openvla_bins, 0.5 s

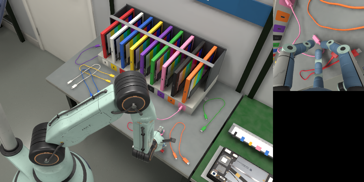R 113 216 1322, 34 -8 94, -31 93 19, 15, tips 0 -19 147, 12 7 147, -13 7 146. Base. Camera 1205, -1 -62 -79

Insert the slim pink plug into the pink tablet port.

130 123 133 128 128 128 28 128 128 128 128 128 128 128 128 128 128 128 128
